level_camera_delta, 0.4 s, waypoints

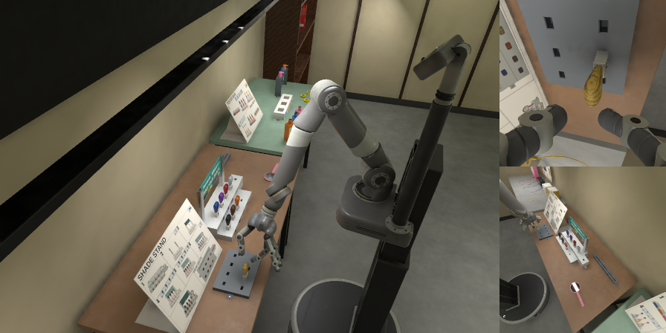R 26 1111 968, -39 83 -40, 90 24 -38, 29, tips 0 -27 176, 30 125 156, 0 25 178, -30 125 157. Base. Camera 2100, 2 58 81, 100 -3 0

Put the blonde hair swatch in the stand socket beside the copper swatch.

R492536485501500499500t500500500i500500500m500500500r500500500 B499500500
